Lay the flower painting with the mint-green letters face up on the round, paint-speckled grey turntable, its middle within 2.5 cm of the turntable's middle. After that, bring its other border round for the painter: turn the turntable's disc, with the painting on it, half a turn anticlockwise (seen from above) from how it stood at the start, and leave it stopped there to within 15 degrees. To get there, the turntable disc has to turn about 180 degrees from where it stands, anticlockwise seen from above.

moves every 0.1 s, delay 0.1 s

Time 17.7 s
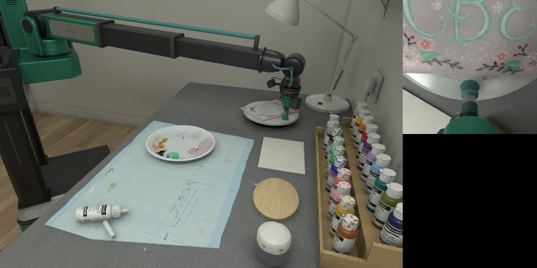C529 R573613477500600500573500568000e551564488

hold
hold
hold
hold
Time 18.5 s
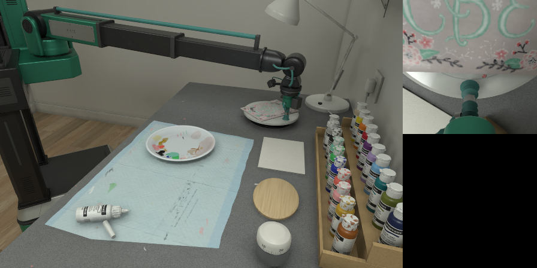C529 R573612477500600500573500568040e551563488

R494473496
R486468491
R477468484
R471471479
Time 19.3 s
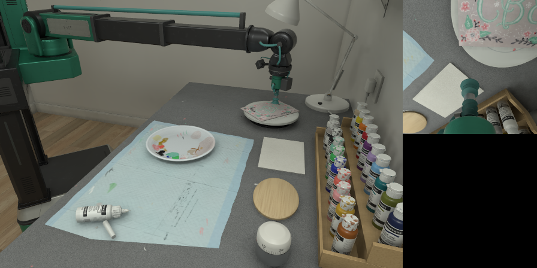C529 R559592467500600500573500568040e537545479

hold
hold
R500500500
hold
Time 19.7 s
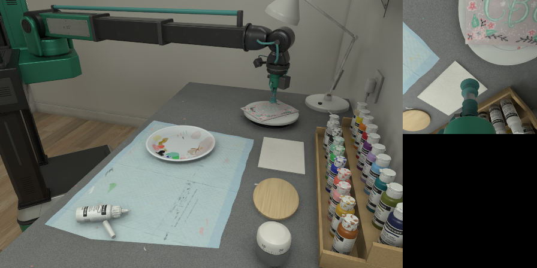C529 R557591466500600500573500568040e535543478

hold
hold
hold
hold
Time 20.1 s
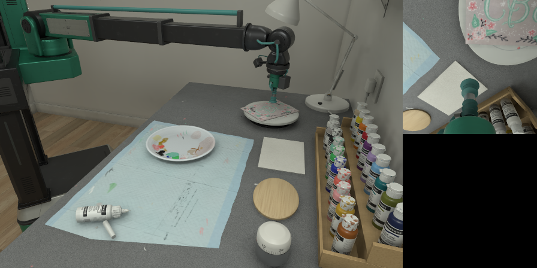C529 R557591466500600500573500568040e535543478

hold
hold
hold
hold
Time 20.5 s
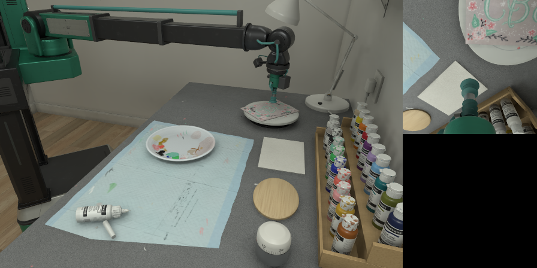C529 R557591466500600500573500568040e535543478

done
